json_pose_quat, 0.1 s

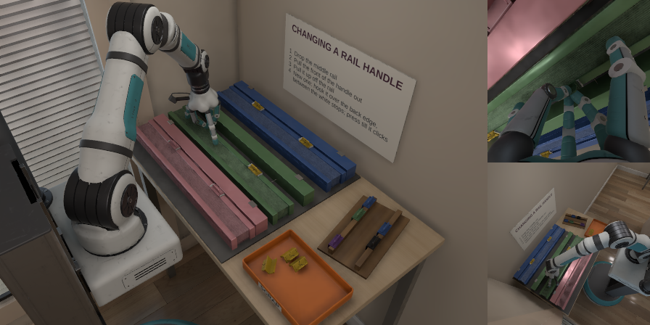R 530 389 21, 9 0 -100, 100 1 9, 2, tips 0 -6 145, 89 -29 145, 6 9 147, -6 8 150, -89 -29 145. Base. Camera -37 -654 942, 41 60 -68, 81 -58 -3
{"arm": {"position": [0.530, 0.389, 0.021], "rotation": [0.031, 0.703, 0.709, 0.031], "gripper": 0.002, "thumb": [0.000, -0.006, 0.145], "index": [0.089, -0.029, 0.145], "middle": [0.006, 0.009, 0.147], "ring": [-0.006, 0.008, 0.150], "little": [-0.089, -0.029, 0.145]}, "base": [0.000, 0.000, 0.000]}

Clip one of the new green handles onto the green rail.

{"arm": {"position": [0.530, 0.389, 0.023], "rotation": [0.030, 0.704, 0.709, 0.031], "gripper": 0.000, "thumb": [0.000, -0.005, 0.144], "middle": [0.005, 0.008, 0.146], "ring": [-0.004, 0.006, 0.149]}}
